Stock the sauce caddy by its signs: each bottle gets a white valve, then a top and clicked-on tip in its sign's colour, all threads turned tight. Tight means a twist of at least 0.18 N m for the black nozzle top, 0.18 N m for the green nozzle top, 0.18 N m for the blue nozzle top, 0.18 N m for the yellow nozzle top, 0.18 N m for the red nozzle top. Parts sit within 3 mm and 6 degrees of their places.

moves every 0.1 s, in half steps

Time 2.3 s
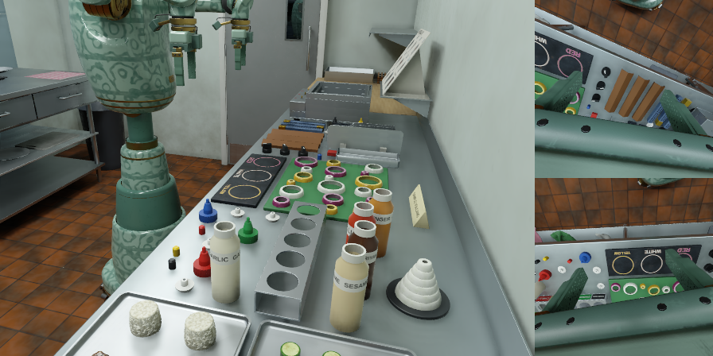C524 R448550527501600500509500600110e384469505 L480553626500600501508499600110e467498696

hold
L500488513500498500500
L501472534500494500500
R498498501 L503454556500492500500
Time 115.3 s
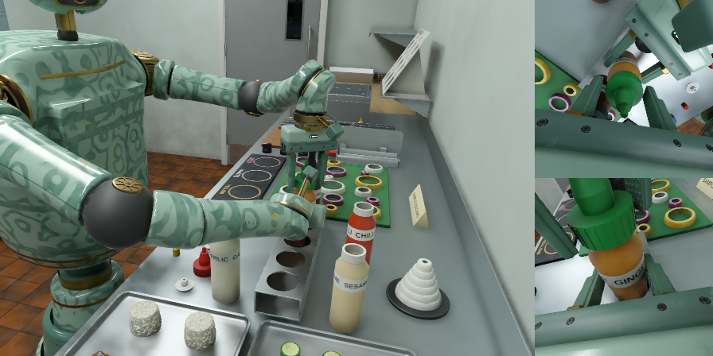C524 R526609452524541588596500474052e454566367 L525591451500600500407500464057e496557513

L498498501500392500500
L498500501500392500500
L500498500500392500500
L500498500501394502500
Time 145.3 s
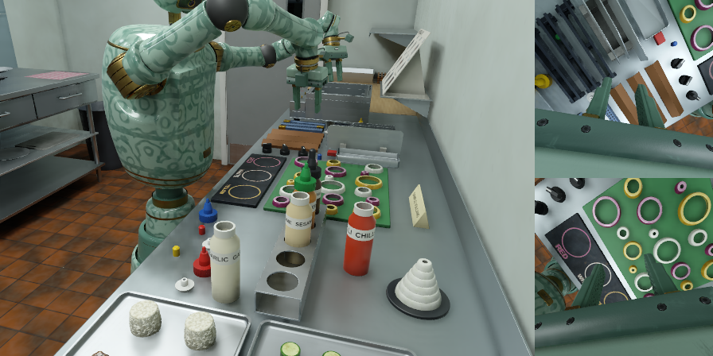C524 R535572546511598517584500446056e480503486 L571566643517595473415500448034e503549682

R520514500506534495500 L493512438495474496500
R522516499508536494500 L491514429494468495503
R522516499507536492500 L490514424494466495500
R523514497507536492500 L489514423494466495500
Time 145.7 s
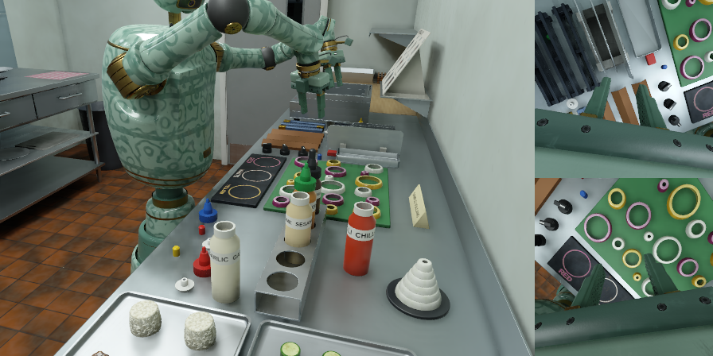C524 R540576546519596518568500426056e480504486 L569569629525593474428500430037e504551681

R523514497505536494500 L490514424494468495500
R522514496504536492490 L491514426495468494500
R523514497504536492500 L491514426495466494500
R520514497504536492500 L490514424495466494500
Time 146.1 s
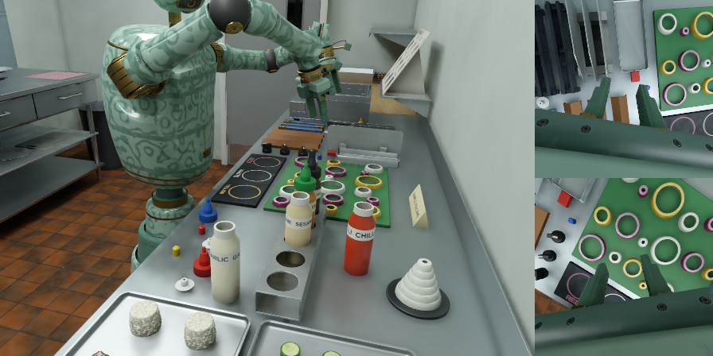C524 R545579545529595515546500411046e481504488 L568573613535591479448500415037e508553676

R520514497503536490500 L490514424495468494500
R522514496503536490500 L490514427496468495500
R522514496503536490500 L491512439496472495500
R522514496501536489500 L494510452498478494500
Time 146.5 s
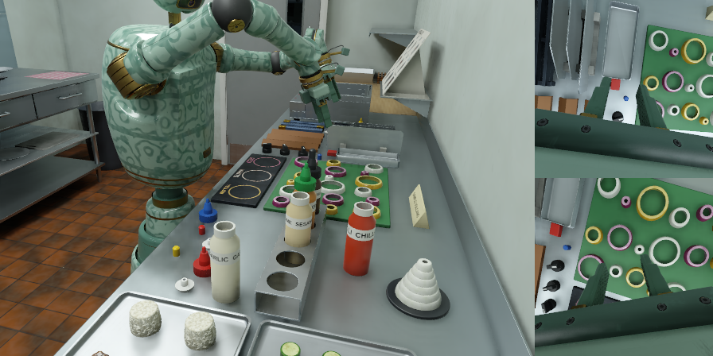C524 R550582544538592508521500402046e482504492 L566576598543589485468500405037e515554667

R521514494500536490500 L495504474499486496500
R521514494500536490500e504494542
R522512496500536490500e504496542
R519512495498536491500e510508536
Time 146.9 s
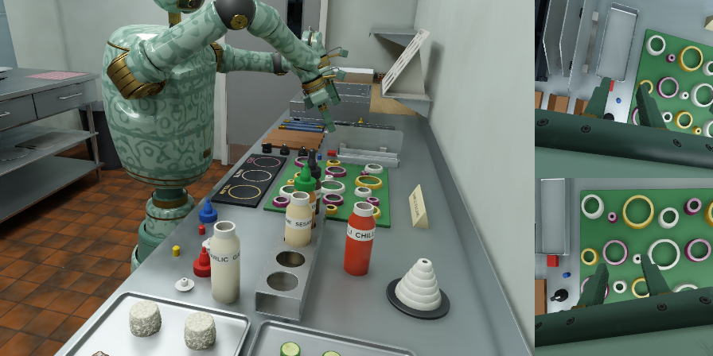C524 R555585543545589498495500400046e483503500 L566577594546588488474500403037e516553664

R518514494498536491500e515518529
R516512495498530491500e515522519
R510506497498518494500e510516510
Re504506505
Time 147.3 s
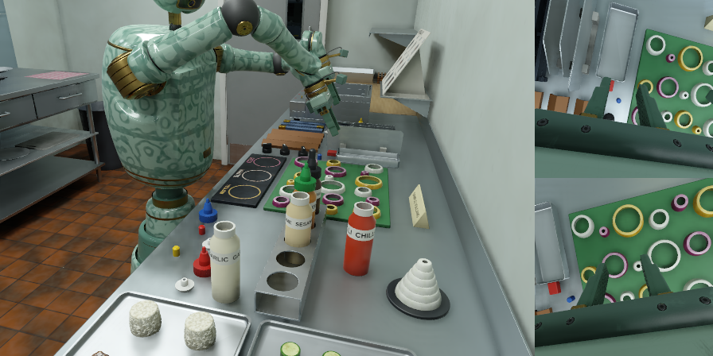C524 R558588542548587487474500403046e486507505 L566577594546588488474500403037e516553664

hold
hold
hold
B500503500
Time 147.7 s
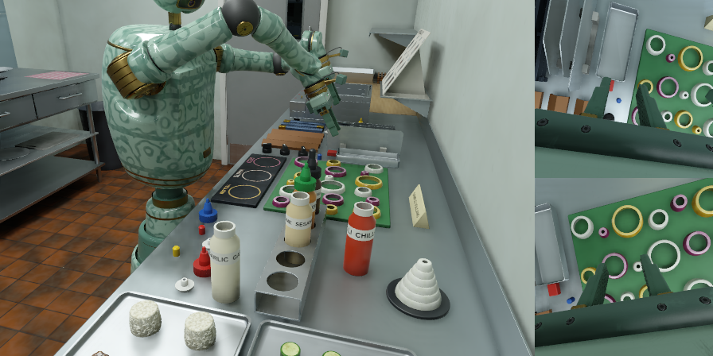C524 R558588542548586487474500403046e486507505 L566577595546588488474500403037e516553664

B500508500
B500514500
B500520500
B500526500
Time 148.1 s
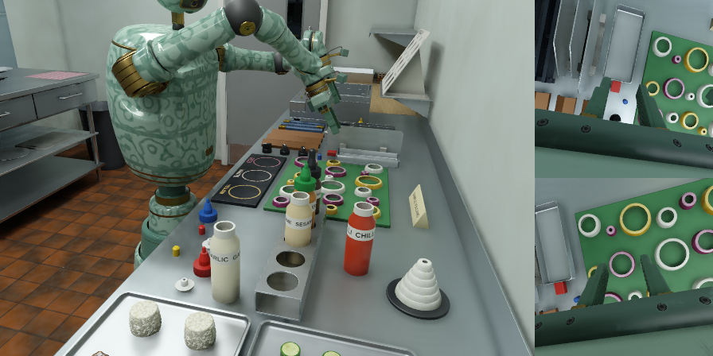C524 R560588548549586487474500403046e487507510 L567577601546588488474500403037e518553670

B500530500
B501535500
B501540500
B500545500
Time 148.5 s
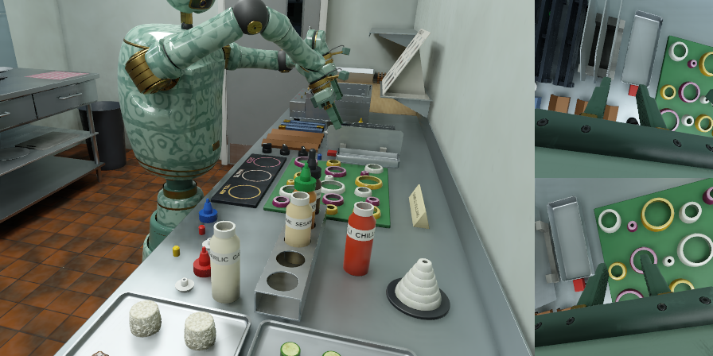C524 R564588563548586487474500403046e491507524 L572577615546588488474500403037e522553683

B500549500
B500551500
B501553500
B501556500
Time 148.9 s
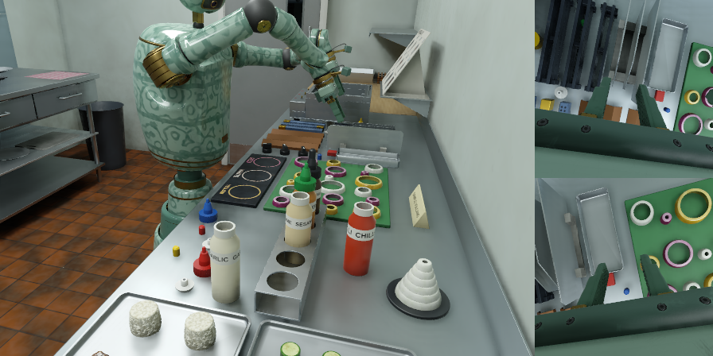C524 R570588585549586487474500403046e497507545 L578577637546588488474500403037e528553704

B501558500
B500559500
B500559500
B500558499
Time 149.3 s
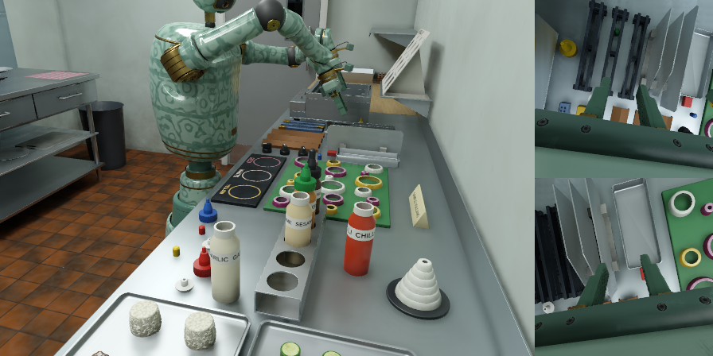C524 R577588609548586487474500403046e504507568 L584577661546588488474500403037e534553728

B501558500
B501556500
B500555500
B500552500
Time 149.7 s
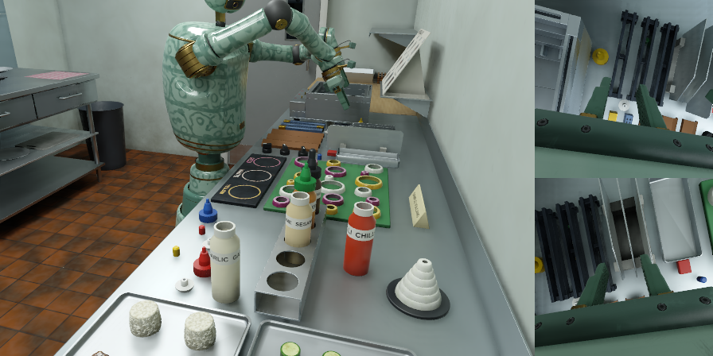C524 R583588631548586487474500403046e510507591 L591577684546588488474500403037e541553751

B500549500
B500545500
B500540500
B501537500
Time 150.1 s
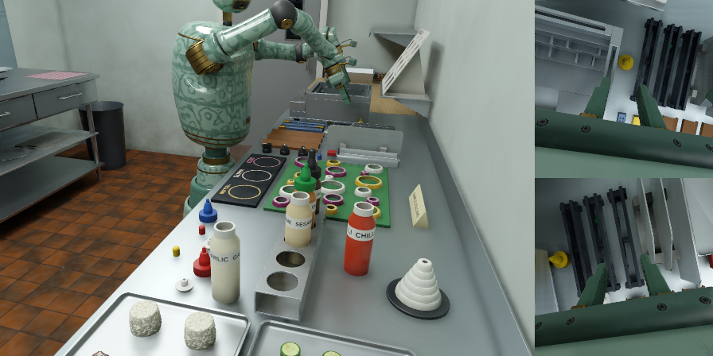C524 R588588649548586487474500403046e515507610 L596577702546588488474500403037e546553770

B501531500
B500526500
B500521500
B500515500
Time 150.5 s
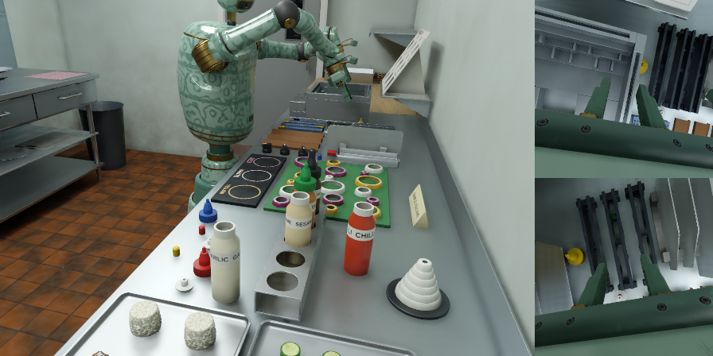C524 R591588660548586487474500403046e518507621 L599577712546588488474500403037e549553781

B500509500
hold
hold
hold
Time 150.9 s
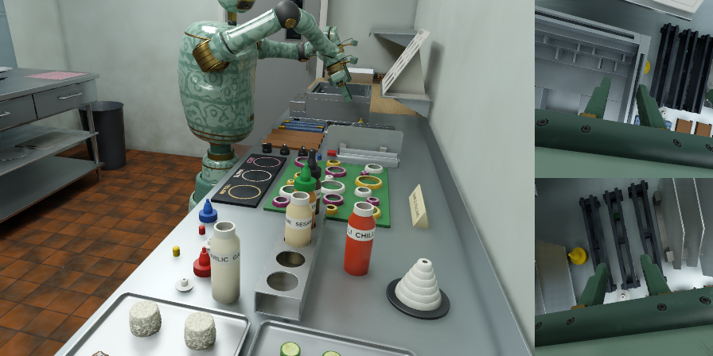C524 R591588661548586487474500403046e519507624 L599577713546588488474500403037e550553783

hold
hold
R514516499
R534536494e524550499
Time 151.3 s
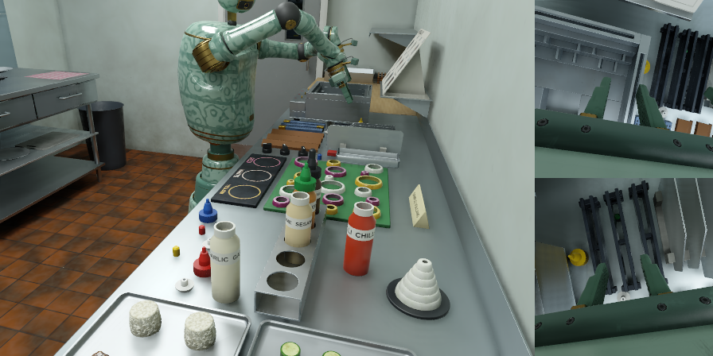C524 R594590660548586487474500403046e520508624 L599577713546588488474500403037e550553783

R551558494e536584495
R561568491e536596498
R558572491e527600502
R550572492e520592513
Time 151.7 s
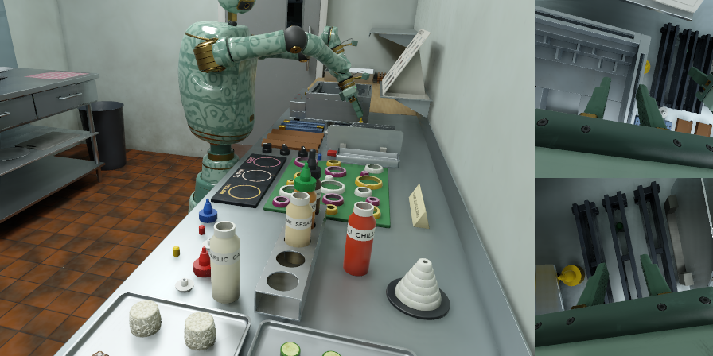C524 R606605658548587486474499404046e527527624 L599577713546588488474500403037e550554783

R530560497e511572511
R513548500e505554504
R503526500
R500508500
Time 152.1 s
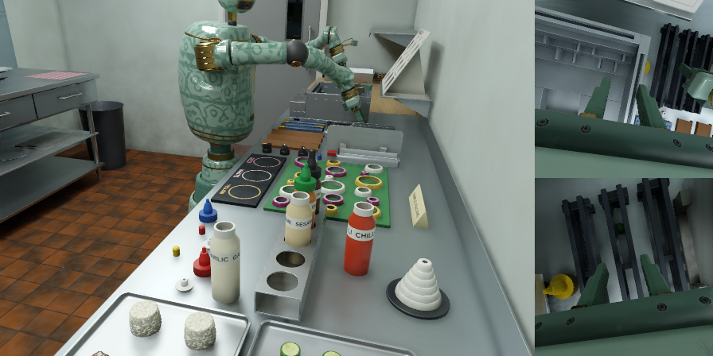C524 R609613658548587486474499404046e528539625 L599577713546588488474500403037e550553783

hold
hold
R503512498
R508526494
R506532495
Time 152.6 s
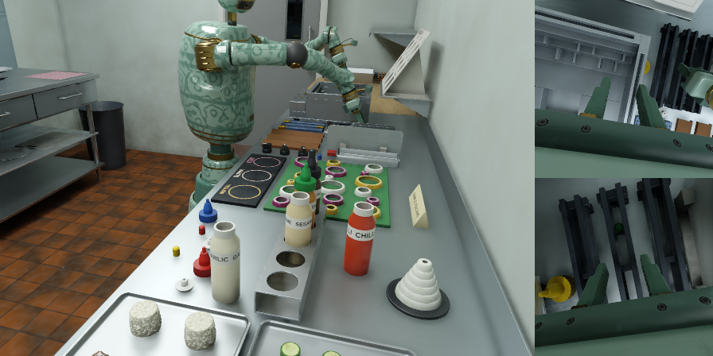C524 R610616658548587486474499404046e528542626 L599577713546588488474500403037e550553783

R502528499502500499500
R498528501
R499528498
R498530501
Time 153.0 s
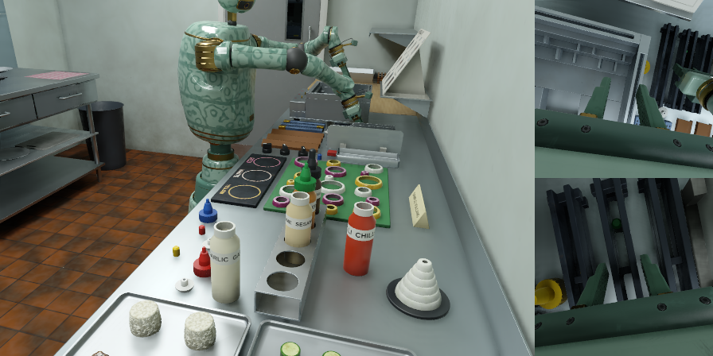C524 R610622657549586487474500403046e529546627 L599577713546588488474500403037e550553783

R498526501
R498516501
hold
hold
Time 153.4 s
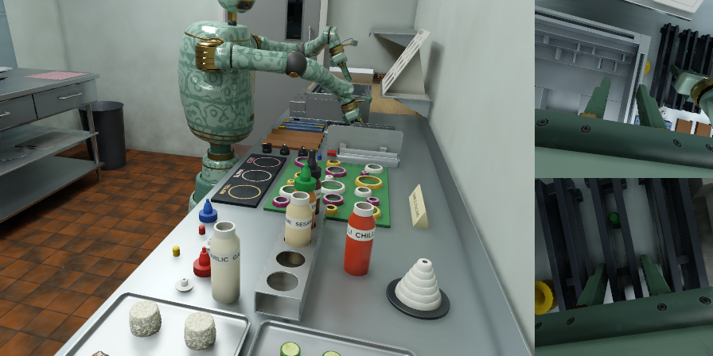C524 R610626657549586487474500404046e528549628 L599577713546588488474500403037e550553783

R500498500500500500474
hold
hold
R498498501
hold
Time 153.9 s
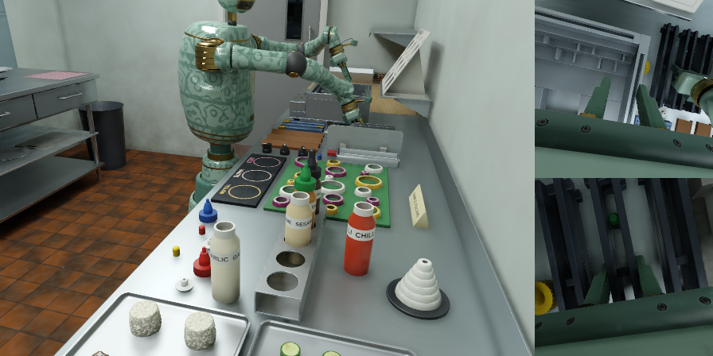C524 R610626657548586487474500404034e528549628 L599577713546588488474500403037e550553783

hold
R498490501
R498484501
R498476501
R498468501
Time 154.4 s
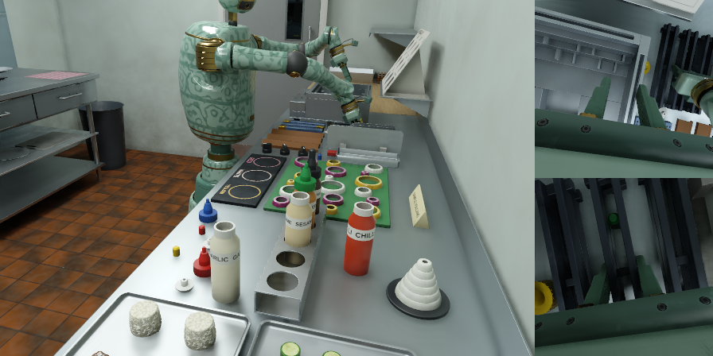C524 R610626657548587487474500404034e528549628 L600577713546588488474500403037e550553783

R498460501
R498452501
R498444501
R498440501
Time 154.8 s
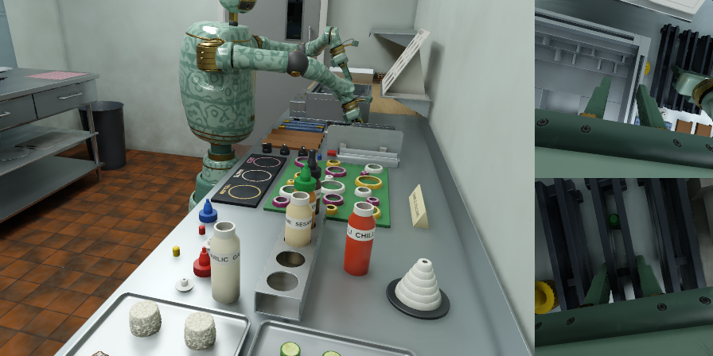C524 R610625657547587487474500404034e528548627 L600577713545588488474500403037e550553783

R493494500499500498500 L491496502
hold
hold
hold
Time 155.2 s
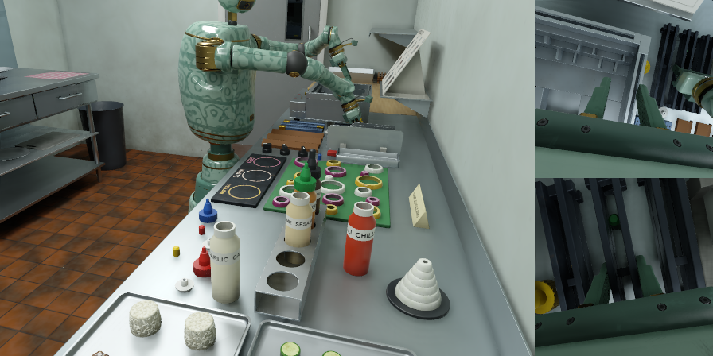C524 R610625657547587487474500404034e528549628 L599577713546588488474500403037e550553783

hold
R494496502 L496496501
R494498502
R494500502
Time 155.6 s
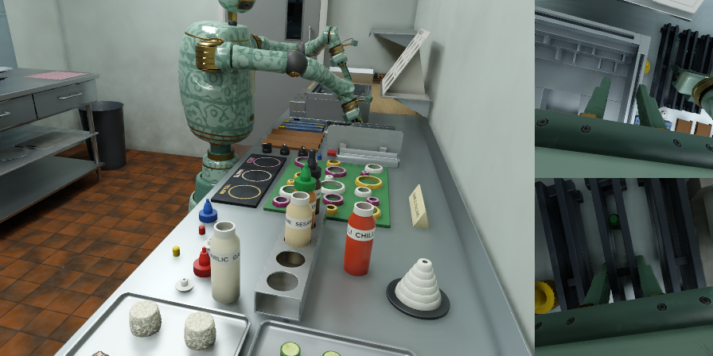C524 R610625657548587487474500404034e528549628 L599577713546588488474500403037e550553783

R494502502
R494502502500500500512
hold
hold
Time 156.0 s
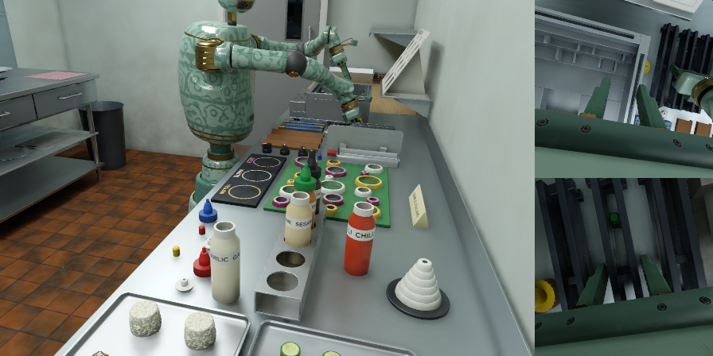C524 R610625658548587487474500404046e528549628 L599576713546588488474500403037e550553783

hold
R499494498
R497474500
R497454500 L498500491499500498540
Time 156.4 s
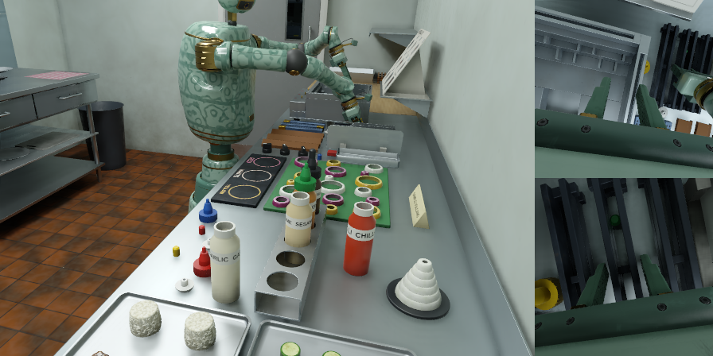C524 R610622658548587487474500404046e528547627 L599577713546588488474500403038e550553783

R499442498 L501508472499500496540
R504442492500500500538 L503518445500500493539
R516452475501500502500 L506526420497500490500
R528466458501500504500 L507528407495500486500
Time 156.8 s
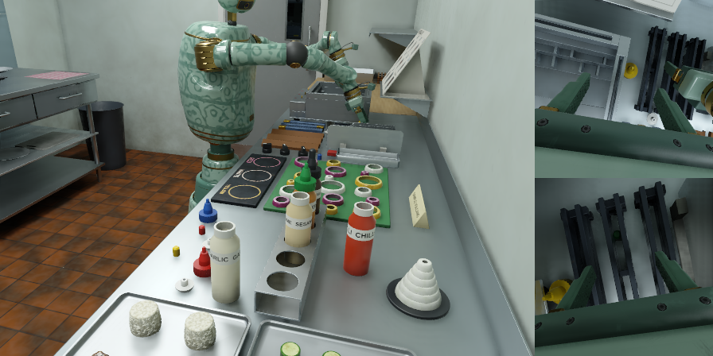C524 R612611654547587487474500404084e528540624 L600581700551585486474500403090e553556775

R539476445501500504500 L507530401495500486500
R539484445501500504500 L507534404496500485500
R534488452 L509540407496500485500
R524492466501500502500 L512546417496500488500
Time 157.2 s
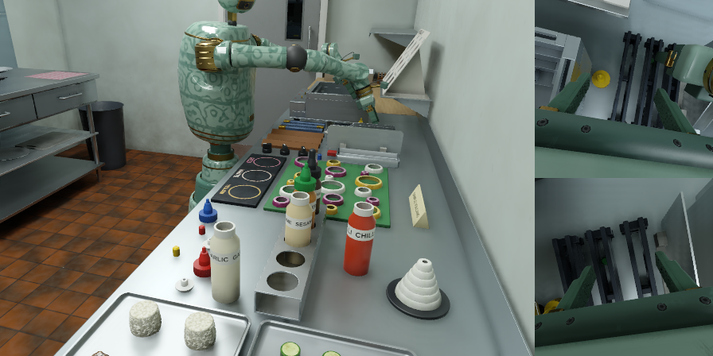C524 R619608644544589488474500404084e529544625 L603589680559580485474500403090e557563759

R512494483 L516556442497500492500
L520562464
L520558480
L513542490
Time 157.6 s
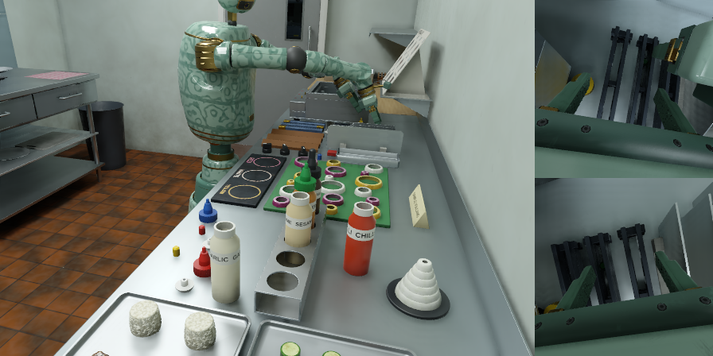C524 R620608642544589488474500404084e529545626 L607601673560578484474500403090e556569751

L506522498499500498500
hold
L500498500
hold
R499500498 L499498498
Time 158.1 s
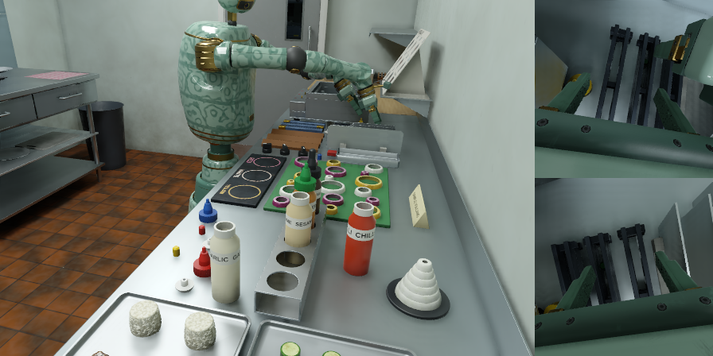C524 R620608642544589488474500404084e529545626 L607603673561578484474500403090e555571750

R497500492 L497498492500502500500 B500500503
R492498483500502500500 L495498484500504500500 B501501506
R489498476500504500500 L493498478500504500500 B501501510
R486500468500506500500 L493498470500504500500 B501501513
